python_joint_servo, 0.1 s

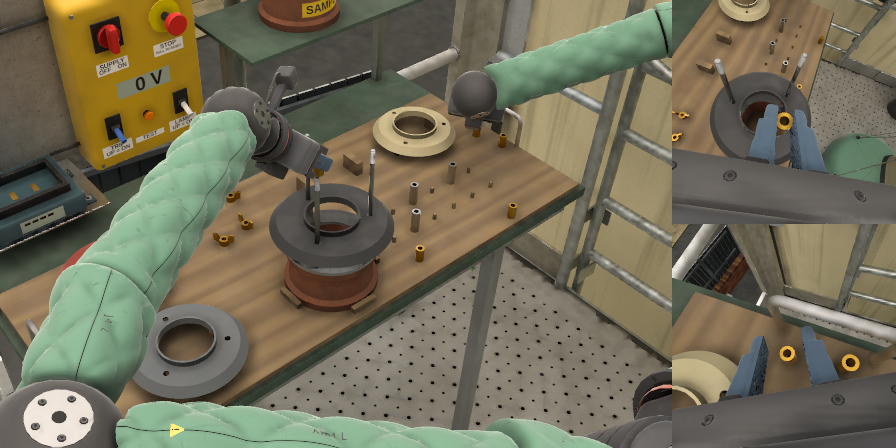R joints 105 46 -125 99 -128 84 118, 882 -426 63, 40 -61 -68, -84 -54 0, 34. L joints 121 58 -113 116 133 -46 142, 706 147 315, 12 -72 -68, -99 -16 0, 14. Torso joints 519. Base. Camera -58 746 1043, 58 -48 -66, -63 -78 1
right.servo_j([1.841, 0.810, -2.173, 1.730, -2.234, 1.457, 2.059])
right.gripper.move(0.034)
left.servo_j([2.111, 1.007, -1.965, 2.018, 2.316, -0.805, 2.474])
left.gripper.move(0.014)
torso.move(0.519)
base.move(0.000, 0.000, 0.000)

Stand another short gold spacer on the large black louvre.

right.servo_j([1.840, 0.809, -2.173, 1.730, -2.234, 1.458, 2.060])
left.servo_j([2.110, 1.008, -1.965, 2.017, 2.316, -0.806, 2.472])
left.gripper.move(0.000)
base.move(0.000, 0.000, 0.001)
